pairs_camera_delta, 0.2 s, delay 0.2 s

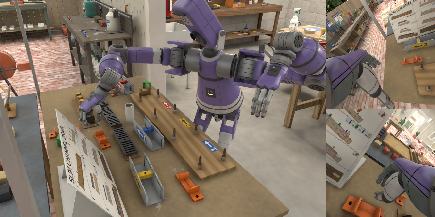R -312 65 1173, 0 88 47, -91 20 -37, 20, tips 15 29 124, 24 65 125, 6 64 125, -10 40 66. L 329 -11 885, 1 88 47, 63 -37 68, 96, tips 15 12 123, 21 -106 124, 4 -106 125, -13 -107 122. Base. Camera 728, 0 -88 -47

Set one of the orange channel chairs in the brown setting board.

R: position x=-110 y=-17 z=+39 rotation rx=-0.1 ry=+0.0 rz=+0.2 thumb thumb_x=+0 thumb_y=+0 thumb_z=+0 index index_x=+0 index_y=+0 index_z=+0 middle middle_x=+0 middle_y=+0 middle_z=+0 ring ring_x=+0 ring_y=+0 ring_z=+0 | L: position x=+0 y=+0 z=+0 rotation rx=+0.0 ry=+0.0 rz=-0.1
